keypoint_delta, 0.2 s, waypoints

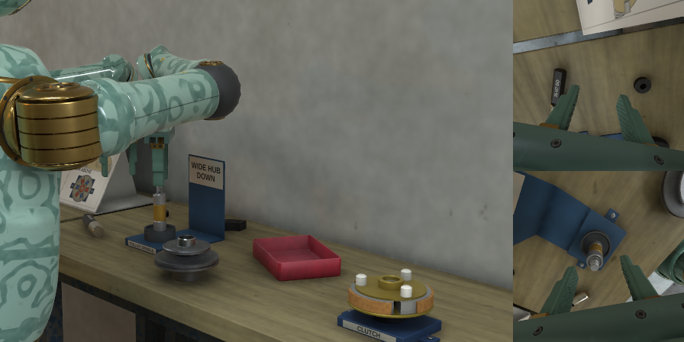R -183 329 1593, 0 100 0, 0 0 -100, 56. L -299 360 1806, 0 100 0, 93 0 38, 50. Base. Camera 472, 0 19 98, 100 -1 0

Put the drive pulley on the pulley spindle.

R509484477499499499499499499 L500500500 B500500500
